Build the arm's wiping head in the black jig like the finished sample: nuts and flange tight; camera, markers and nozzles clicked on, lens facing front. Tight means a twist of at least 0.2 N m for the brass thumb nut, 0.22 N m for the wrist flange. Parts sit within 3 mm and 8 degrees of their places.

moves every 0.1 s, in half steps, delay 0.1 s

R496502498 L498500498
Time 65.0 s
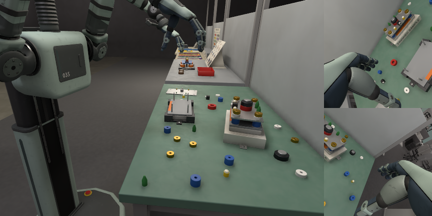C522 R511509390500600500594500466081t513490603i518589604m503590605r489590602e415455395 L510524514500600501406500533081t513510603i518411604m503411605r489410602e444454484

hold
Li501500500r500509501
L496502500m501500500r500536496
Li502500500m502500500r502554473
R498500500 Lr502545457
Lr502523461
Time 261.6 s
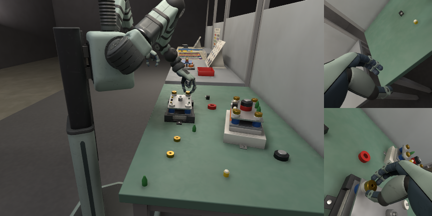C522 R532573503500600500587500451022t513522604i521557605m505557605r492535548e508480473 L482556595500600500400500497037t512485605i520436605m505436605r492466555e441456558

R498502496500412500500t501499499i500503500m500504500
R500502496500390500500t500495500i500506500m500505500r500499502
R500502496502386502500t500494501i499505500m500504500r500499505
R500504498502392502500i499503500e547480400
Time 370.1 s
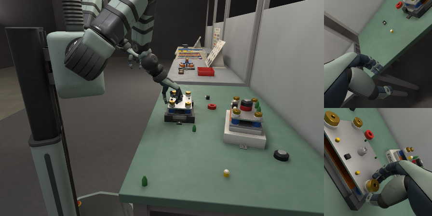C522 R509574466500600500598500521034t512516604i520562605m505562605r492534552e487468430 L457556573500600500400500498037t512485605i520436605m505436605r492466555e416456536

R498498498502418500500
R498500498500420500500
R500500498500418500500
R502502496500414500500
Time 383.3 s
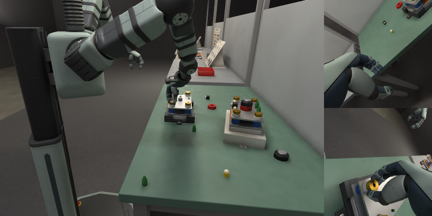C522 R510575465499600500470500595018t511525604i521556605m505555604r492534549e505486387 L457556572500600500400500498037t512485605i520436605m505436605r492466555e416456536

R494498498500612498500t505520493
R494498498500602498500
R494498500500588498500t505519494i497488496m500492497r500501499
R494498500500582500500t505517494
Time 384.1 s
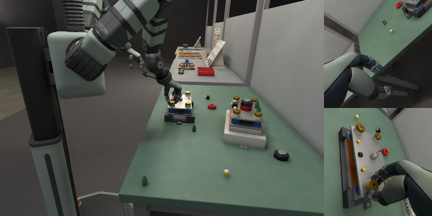C522 R510575465499600501587500549018t512525604i520556605m505555605r492536547e495471415 L457556572500600500400500498037t512485605i520436605m505436605r492466555e416456536

R498502498498604498500t504518494
R500504500498610498500t504519494
R500504500500614498500t502513497i498492498m500495499
R500504498500614498500t501503499i500499500m500499500
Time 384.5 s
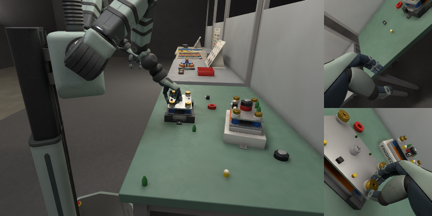C522 R510575465500600500598500480018t512524604i520555605m505555604r491536547e484471439 L457556573500600500400500498037t512485605i520436605m505436605r492466555e416456536

R500504498498600500500t501500499i500501500m500501500e505540540
R500504498498560500500t501500500i500501500m500501500
R500504498500508500500t501500500i500502500m500501500
R498502496500450500500i500502500m500501500
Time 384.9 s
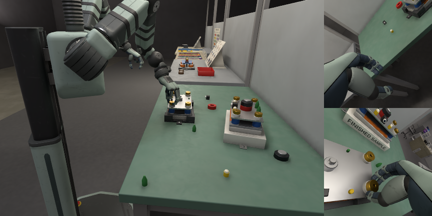C522 R510575466500600500565500424022t512522604i520556605m505556605r491536547e484478447 L457556573500600500400500498037t512485605i520436605m505436605r492466555e416456536

R498500494500408500500t501498500i500504500m500504500
R496500494500390500500t500495500i500505500m500506500r500499503
R498500496500388500500t500494500m500504500r501498505
R498500498500390502500t500496500r501498506e538478413
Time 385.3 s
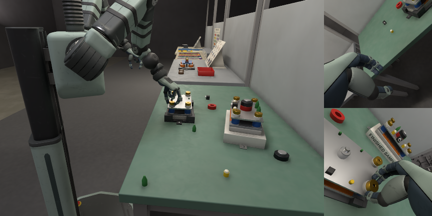C522 R510575465501600500595500468028t513520604i520560605m505560605r491536547e483472441 L456556573500600500400500498037t512485605i520436605m505436605r492466555e416456536

R498498498502396502500t500499500r501499505
R498498498502406500500m500500501r500499504
R500498498502414498500
R498498498500418500500
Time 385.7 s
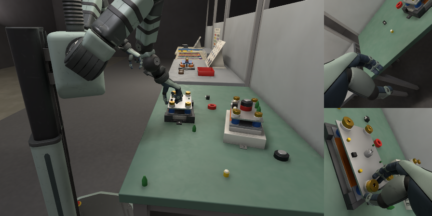C522 R509574465500600500591500541033t513516604i520562605m505562605r492534554e493470420 L457556573500600500400500498037t512485605i520436605m505436605r492466555e416456536

R500500498500420500500r500500501e546554356
R502502496500418500500
R502504496502412500500
R502502498502400500500
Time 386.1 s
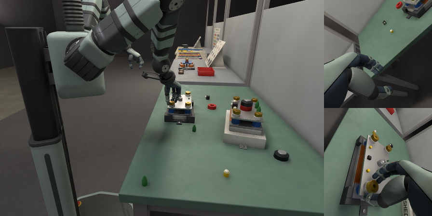C522 R510574465500600500554500584033t513517604i520562605m505562606r492534555e502479392 L457556572500600500400500498037t512485605i520436605m505436605r492466555e416456536

R502502498500390500500
R502502500500386500500
R500504500500386500500
R500502500502386500500
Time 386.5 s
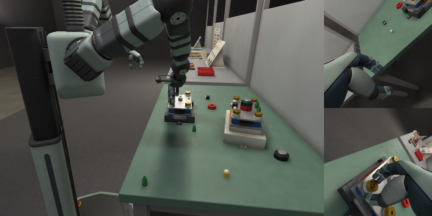C522 R510575465499600500482500598033t513517604i520562605m505562606r492534555e504486385 L457556572500600500400500498037t512485605i520436605m505436605r492466555e416456536

R498502500500386500500
R498502500500386500500
R496502498500386500500t500503500i500496500m500496500
R496502498500388500500t500505500i500495500m500494500
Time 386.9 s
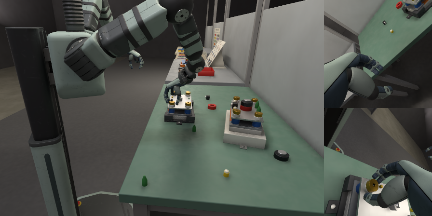C522 R511575465500600500416500554033t513517604i520562605m505562606r492534555e506485404 L457556572500600500400500498037t512485605i520436605m505436605r492466555e416456536

R498500498500412500500i500495500
R498500498500456502500t500504500i500495500m500495500
Rt500504500i500495500m500500499
R500502494500500500500i499500500
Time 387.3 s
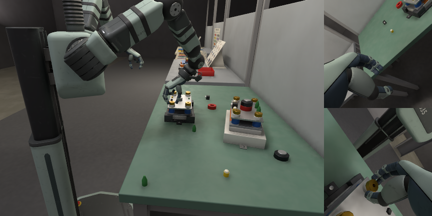C522 R510574466499600500400499497023t513521604i521558605m505557606r492534555e502482424 L457556573500600500400500498037t512485605i520436605m505436605r492466555e416456536

Rt500503499i499498499m500496498
R500502498500524498500t501511497i499493498m500490497r500500498
R500502498500564498500t502519493i499488496m500486495
R500502496500594500500r500500497e532518383
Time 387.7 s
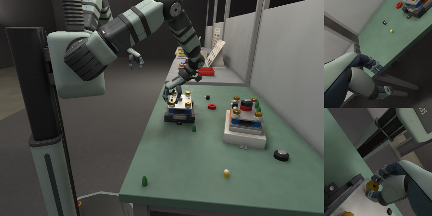C522 R510575465500600500400500502020t513524604i520556605m505556605r492534555e502483423 L457556573500600500400500498037t512485605i520436605m505436605r492466555e416456536

R500502494500604500500t502521493i498489497
R500502496500606500500m499488496r500500498
R498500496500606500500m499487495r500500498
R498500496500606500500t503520493r500500498
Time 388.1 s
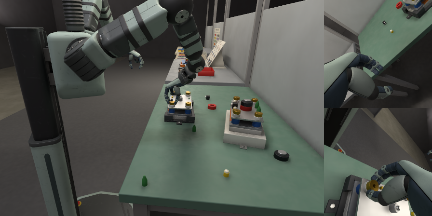C522 R510575465500600500425500566018t512524604i521555605m506555605r492534552e506486399 L457556572500600500400500498037t512485605i520436605m505436605r492466555e416456536

R498502496500606500500t503518494i498491497m499488496r500500498e489506427
R498500496500606500500t503516494m499489496r500500498
R498500496500606500500t503515495i498492497m499490496r500500498
R496500498500602498500t503514495r500501498
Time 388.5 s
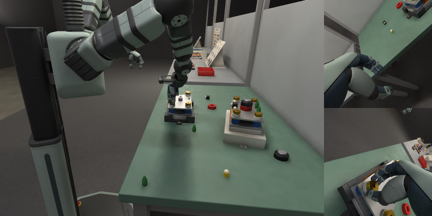C522 R510575465499600500491500600018t512524604i520555605m505555605r492534550e504487384 L457556573500600500400500498037t512485605i520436605m505436605r492466555e416456536

R496500498500596498500t502513496
R494500498500590500500t501515495
R494500498500584500500t501517494i499490497m500489496r500501499e474444614
R496500498498582498500t502519493i499489497
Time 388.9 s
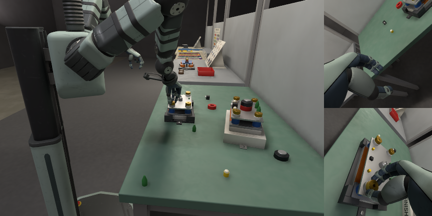C522 R510575465499600501558500582018t513524604i520555605m505555605r492535548e502479393 L457556573500600500400500498037t512485605i520436605m505436605r492466555e416456536

R496500498498584498500m500488495
R496502496498586498500r500501499
R498504496498588498500i498490497e442490622
R500504496498596500500t502517494
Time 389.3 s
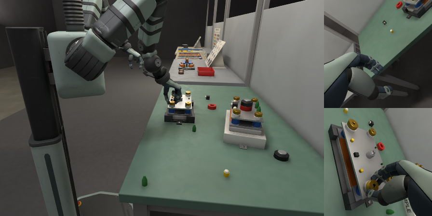C522 R510575465500600501594500535018t513525604i521555605m505555605r492536547e492470422 L457556573500600500400500498037t512485605i520436605m505436605r492466555e416456536

R500504496500604500500t501512496i498493498m500492497
R500504496500606498500t500504499i500498500m500498500
R500504496498596498500t500501500i500501500m500501500
R498504496498560500500t500501500m500502500
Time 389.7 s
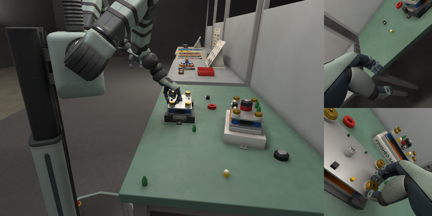C522 R510575465501600501594500465019t513523604i521555605m505554605r492536546e484473441 L457556573500600500400500498037t512485605i520436605m505436605r492466555e416456536

R498504496500514500500t500501500i500502500
R500504496500456500500t500500499m500501500
R500502496500416500500t500498500i500504500m500503500e511474457
R498500496500398502500t500495500i500505500m500506500r500499503
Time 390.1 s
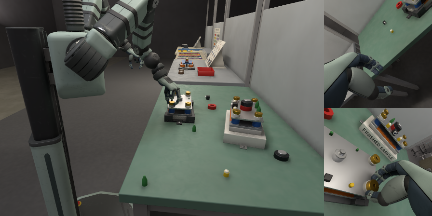C522 R510575465500600500588499453022t513522604i521557605m505557605r492536546e483474443 L457556573500600500400500498037t512485605i520436605m505436605r492466555e416456536

R498498496502396502500t500494500r500498505
R498498498502402500500t500496500i499503500m500503500r500498506
R498498498502410500500i499501500r500499505
R498498498502414500500r500500504
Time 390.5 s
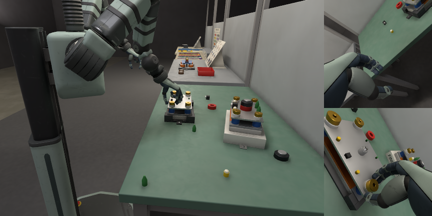C522 R510575465500600500597500523033t513516604i521562605m505562605r492534551e489470428 L457556572500600500400500498037t512485605i520436605m505436605r492466555e416456536

R500500498502416500500r500500503e560540349
R500500496500418500500
R500502496500416500500
R500502498500412500500
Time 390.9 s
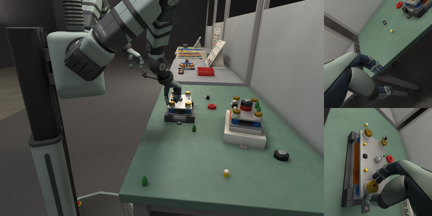C522 R510574465500600500568500574034t513516604i520562605m505562605r492534555e500476399 L457556572500600500400500498037t512485605i520436605m505436605r492466555e416456536

R502502498502406500500
R502502498502400500500i500499500m500499500e511538461
R502504498500394500500t500503500i500496500m500496500
R500504500500394500500t500507500i500495500m500495500
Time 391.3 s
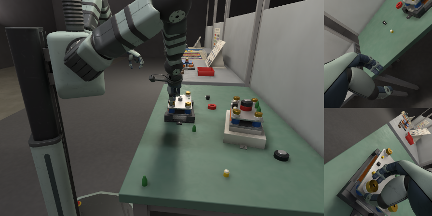C522 R510575465499600500508500600033t513516604i520562605m505562605r492534555e503486384 L457556572500600500400500498037t512485605i520436605m505436605r492466555e416456536

R500502500502424500500t500504500i500495500m500495500
R498500500502466500500t500504500i500495500m500495500
R496500496500492500500t500503501i500499500m500496500
hold
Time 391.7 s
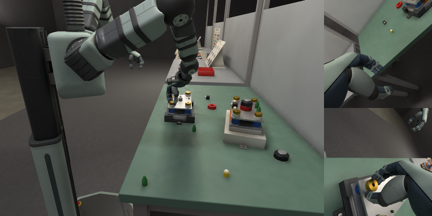C522 R511575465499600501456499590024t513521604i520558606m505557605r492534555e505487389 L457556573500600500400500498037t512485605i520436605m505436605r492466555e416456536

R498502496t500504501i500501500m500500499
R498504496500518500500t500502499i500497499m500497499
R496502496500544500500t501512496i499491498m500492497r500500499
R496500496500560500500t502522491i498486496m499487495r500500497
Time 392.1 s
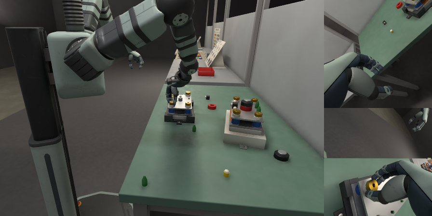C522 R510575465499600501460499592022t513523605i520558606m505556605r492534555e505487388 L457556573500600500400500498037t512485605i520436605m505436605r492466555e416456536

R498500496500566500500t504528488i498485495m499484493e492500474
R496500496500566500500
R496500498500564500500t506527489i498485495m500484493r500500498
R496498498500546500500t507526489i497485495r500500498
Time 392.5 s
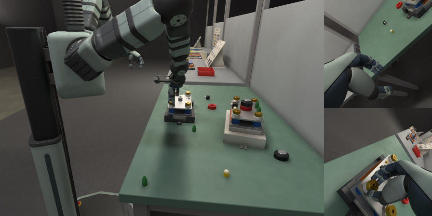C522 R510575465500600501503499600017t510525604i521555605m505555605r492534552e504487383 L457556572500600500400500498037t512485605i520436605m505436605r492466555e416456536

R496498498500522500500r500500498
hold
Rt508527488r500500498
hold
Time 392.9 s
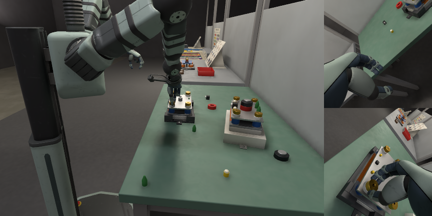C522 R510575465500600501524499597017t510525604i521555605m506555605r492534550e503485384 L457556573500600500400500498037t512485605i520436605m505436605r492466555e416456536

R496498498500510498500
R496498498500522500500t509526489r500501498
R496498500500528500500
R496498500500530500500
